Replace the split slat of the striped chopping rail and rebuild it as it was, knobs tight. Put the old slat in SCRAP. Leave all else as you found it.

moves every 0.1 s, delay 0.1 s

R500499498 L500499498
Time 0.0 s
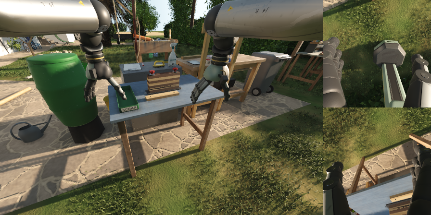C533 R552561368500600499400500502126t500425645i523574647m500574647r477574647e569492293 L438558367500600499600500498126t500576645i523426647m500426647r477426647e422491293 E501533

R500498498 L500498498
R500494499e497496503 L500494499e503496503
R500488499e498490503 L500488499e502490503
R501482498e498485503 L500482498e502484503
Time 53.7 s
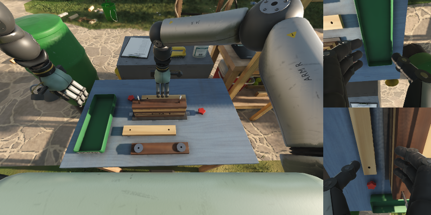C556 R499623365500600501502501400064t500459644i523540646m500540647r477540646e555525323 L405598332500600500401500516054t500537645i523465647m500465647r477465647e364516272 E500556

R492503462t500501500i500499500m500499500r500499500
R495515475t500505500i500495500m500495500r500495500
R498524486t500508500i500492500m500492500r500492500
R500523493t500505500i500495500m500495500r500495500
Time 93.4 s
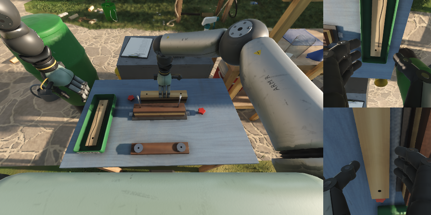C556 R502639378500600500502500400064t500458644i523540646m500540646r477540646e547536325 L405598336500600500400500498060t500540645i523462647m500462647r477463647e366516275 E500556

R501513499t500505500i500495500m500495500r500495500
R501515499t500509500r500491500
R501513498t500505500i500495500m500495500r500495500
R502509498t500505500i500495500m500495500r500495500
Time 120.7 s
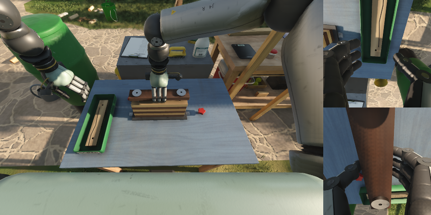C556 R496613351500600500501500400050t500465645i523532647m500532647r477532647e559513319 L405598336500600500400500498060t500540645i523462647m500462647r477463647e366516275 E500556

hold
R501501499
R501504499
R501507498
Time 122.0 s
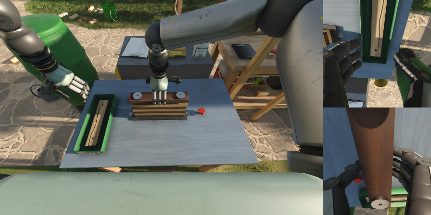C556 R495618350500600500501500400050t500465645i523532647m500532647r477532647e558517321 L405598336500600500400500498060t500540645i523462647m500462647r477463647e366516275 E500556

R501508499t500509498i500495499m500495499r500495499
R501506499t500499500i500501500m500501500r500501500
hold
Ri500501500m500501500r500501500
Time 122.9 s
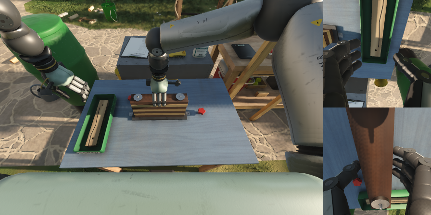C556 R495622351500600500502500400058t500461645i523537647m500537647r477537647e558519322 L405598336500600500400500498060t500540645i523462647m500462647r477463647e366516275 E500556

Rt500501500i500499500m500499500r500499500 Lt500499500i500501500m500501500r500501500
R501496499t500501500i500499500m500499500r500499500 L504499501t500498500
R501490499t500511499i500495499m500495499r500495499 L507499505500501500500t500493499i500504500m500504500r500504500
R502481498500499500500t500502500i500498500m500498500r500498500 L512499510t500498500i500501500m500501500r500501500
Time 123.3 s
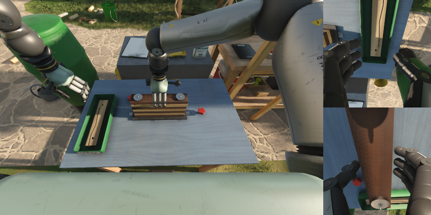C556 R495621351500600500501500400062t500459645i523539647m500539647r477539647e558519322 L405598337500600500400500498059t500539645i523463647m500463647r477463647e367516276 E500556

R503473498t500505500i500497500m500497500r500497500e501483493 L518499515500502500500
R509474499500496500500t500499500i500499500m500499500r500500501e505482492 L524499521500503500500
R516481500500491500500 L529498526500503500500
R526490500500485500500 L534498531501504500500
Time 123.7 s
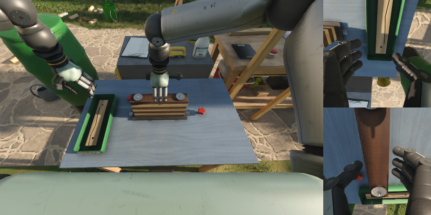C556 R497611351500600500505500400054t500463645i523536646m500536646r477536646e560512319 L412598344500600500400500501055t500537645i523464647m500464647r477464647e373513284 E500556

R534497500500480500500m500501500 L536499534501504500500
R544499500500474500500 L537500535500504500500e539493535
R551499500500468500500 L537501534500505500500
R556499500500465500500 L536503533501505500500
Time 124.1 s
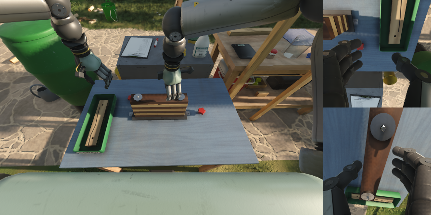C556 R508609351500600500529500404056t500462645i523536646m500536646r477536647e572507315 L425598357500600500400500506055t500537645i523464647m500464647r477464647e388509299 E500556

R559499500500464500500 L535507533501504500500
R560499500500463500500e542502484 L530515528501503500500
R559500500501463499500e544511485 L523526521501503500500
R553505500501467499500e538515488 L515534514
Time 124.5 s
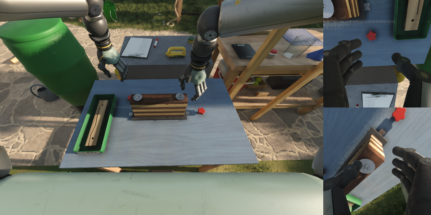C556 R536609351499600500578500437056t500462645i523536646m500536646r477536647e590505308 L441602373500600499401500513055t500537645i523464647m500464647r477464647e405512311 E500556

R543511500500472499500e530518491 L509538508501501499500
R533523500500478499500e522524498 L504541504
R523535500500484500500e515530504 L500542501
R513544500500491500500e510534508 L500541500
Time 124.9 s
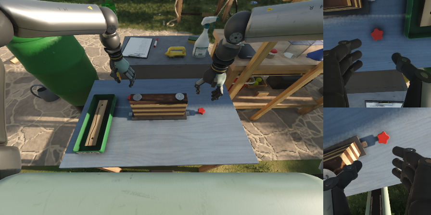C556 R556615352500600500597500476056t500462645i523536646m500536646r477536647e605513303 L446619378500600500401500515055t500537645i523464647m500464647r477464647e410521318 E500556

R506548499500496499500e504538512 L500540499e503530508
R502545499 L499535499e502530507
R499539499501500500500 L498529498
R499528499 L499521498
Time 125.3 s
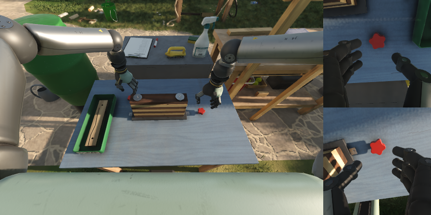C556 R560633352500600499599500485056t500462645i523536646m500536646r477536647e607528307 L446635378500600500401500515055t500537645i523464647m500464647r477464647e410533320 E500556

R499517498 L500514498
R500508498 L500507498
hold
hold
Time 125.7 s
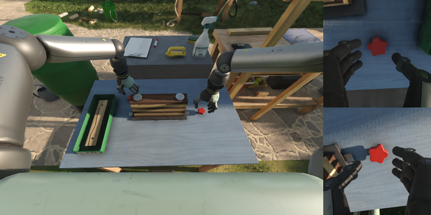C556 R560645352500600500599500485056t500462645i523536646m500536646r477536647e607533309 L446644378500600500401500515055t500537645i523464647m500464647r477464647e411538321 E500556

R499499499
hold
hold
R498499499 L499499499
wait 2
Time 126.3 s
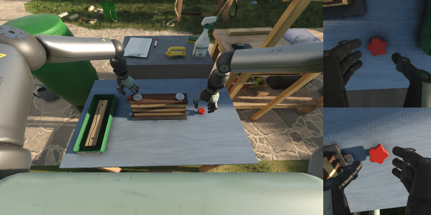C556 R560645352500600500599500485056t500462645i523536646m500536646r477536647e607534309 L446644378500600500401500515055t500537645i523464647m500464647r477464647e411538321 E500556

L499499498
hold
R500500499t500502500i500498500m500498500r500498499 L500500499t500499500i500502500m500502500r500502500
R501504499t500504500r500497499 L501504499500501500500t500496500
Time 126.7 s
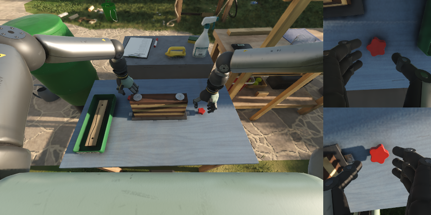C556 R559645352500600500599500485056t500462645i523536646m500536646r477536647e607534309 L446644378500600500401500515055t500537645i523464647m500464647r477464647e410538321 E500556

R503510499t500500501i500500501m500500501r500499499 L501510498t500499500i500501500m500501500r500501500
R504517499t500502500i500499500m500499500r500499500 L501517498i500501500m500501500
R503519499t500500501 L501519498500501500500r500501500
R501516499t500501500i500499500 L501515498
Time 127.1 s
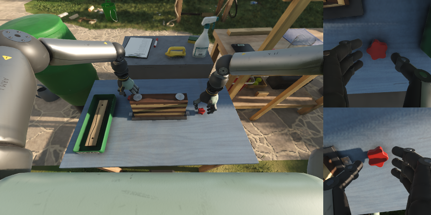C556 R560648352500600500599500485054t500464645i523535647m500535647r477534646e607536309 L446647378500600500401500516053t500535645i523465647m500465647r477465647e411541322 E500556

R500510499t500502500i500498500m500498500r500498500 L500509499t500497500i500502500m500502500r500502500
Rt500506500i500495500m500494500r500495500 L499504499t500494500i500506500m500506500r500506500
Rt500509500i500491500m500491500r500492500e499505501 Lt500490500i500509500m500509500r500509500
Rt500511500i500489500m500489500r500489500 Lt500488500i500511500m500511500r500511500
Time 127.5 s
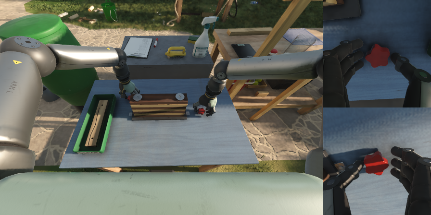C556 R561655351500600500599500485049t500466645i523532647m500533647r477532646e606539310 L446653378500600500401500517049t500534645i523467647m500467647r477468647e412544322 E500556

Rt500503499i500499500m500499500r500499500 Lt500495498i500503499m500503499r500503499
Rt500511496i500497499m500494498r500497499 Lt500485495i500505498m500508497r500505498
Rt500523491i500492497m500487496r500492497 Lt500475489i500510496m500516495r500510496
Rt500530487i500486496m500481495r500486496 Lt500471487i500513496m500520494r500513496
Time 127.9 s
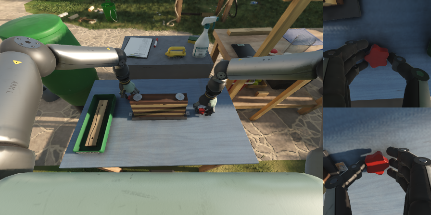C556 R561654352500600500599500485040t500472645i523526646m500530647r477526646e606540310 L446653378500600500401500517039t500527645i523476646m500470647r477476646e412544322 E500556

Rt500526489m500478494 Lt500475489m500524493
R499499499t500526489i500488496m500470491r500489497e499506501 Lt500474489i500510498m500529492r500513497
Ri500488496e499507501
R498499499 L498499499
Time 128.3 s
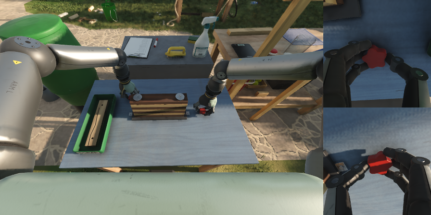C556 R561654352500600500599500485037t500478643i523520645m500532647r477520644e607541310 L446653378500600500401500517037t500523643i523481644m500468647r477480644e412544322 E500556

R497499500 L497499499
hold
R499499499
hold
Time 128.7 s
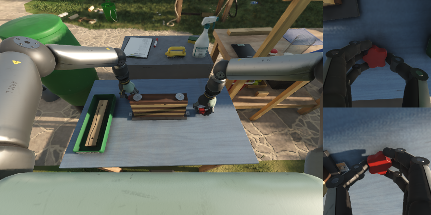C556 R560655352500600500599500485037t500477643i523519645m500532647r477519644e606541310 L446653378500600500401500517037t500523643i523482645m500469647r477481645e412544322 E500556

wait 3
R500499499
hold
hold
R500494499 L499494499
R500487499 L499487499
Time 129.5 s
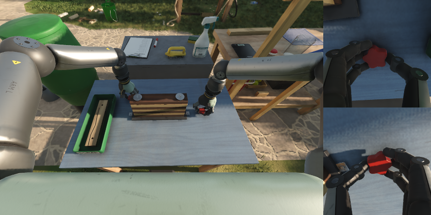C556 R560655352500600500599500485037t500477643i523519645m500532647r477519644e607541310 L446653378500600500401500517037t500523643i523482645m500469647r477481645e412544322 E500556

R500478499 L500476499
R500469498 L500465498e500478498
R500458498 L500453498
R499451498 L499446498
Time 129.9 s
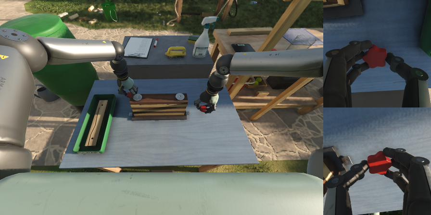C556 R560648352500600500599500485037t500477643i523519645m500532647r477519644e608537308 L446646378500600500401500517037t500523643i523482645m500469647r477481645e410537321 E500556

R498447499500499500500 L500442499500499500500
R498446499500498499500 L500442498500497500500
R494448499499494499500e494470495 L503446494499492500500
R489455498499490499500e487466497 L506456490499487500500e504477494
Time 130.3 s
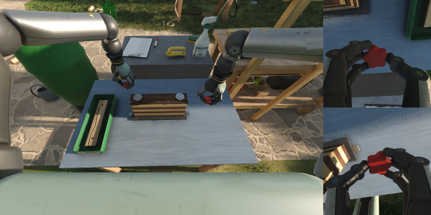C556 R560623352500600501599500486037t500477643i523519645m500532647r477519644e611526304 L446619378500600501401500515037t500523643i523482645m500469647r477481645e408524317 E500556

R483463498500485499500e483469500 L510467486500479500500e503477493
R477473497500479499500t500525490m500470490e481478504 L513480480500471500500e500484494
R470483497501472499500e477485509 L517490475500462499500e497490494
R465491497501468498500 L519497472500457498500t500474490i500509496m500528491r500512495e495498497
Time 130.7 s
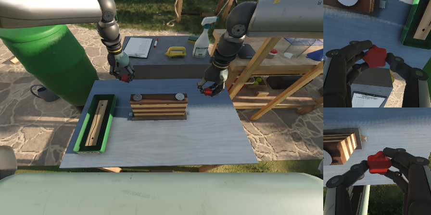C556 R553607351501600501600499509037t500477643i523519645m500532647r477519644e605513303 L450604372500600501401500483037t500523643i523482645m500469647r477481645e407514314 E500556

R462495497501466498500 L520500471500455498500e493505499
R461498497502465499500 L519500471500455499500e498500499
R464500496502467500500 L518499473500458499500e503489496
R468499496502470500500 L518499475500462499500e504490497
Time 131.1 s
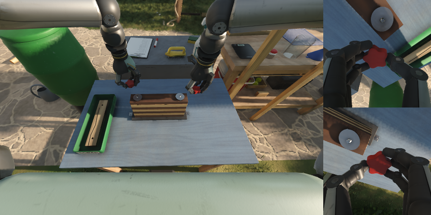C556 R537605351502600503582496557037t500476644i523518645m500531647r477518644e593508308 L459604360501600502433502426037t500524644i523483644m500470647r477482645e404513312 E500556

R474499497501475500500 L515499478500468499500e502498500
R478500498501479500500 L512499482500473499500e501503502
R485502498501485500500 L508501488500481499500e502504503
R490504498501490501500 L505504492499488499500
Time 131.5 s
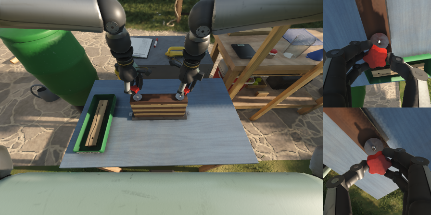C556 R525605350501600506553494584037t500476644i523518645m500531647r477518644e584506311 L465604351501600503476503403037t500524644i523483644m500470647r477482645e405511311 E500556

R495506499 L503507495500494500500
R499508499500499500500 L502509498
R501506499 L501506499500500500500
hold
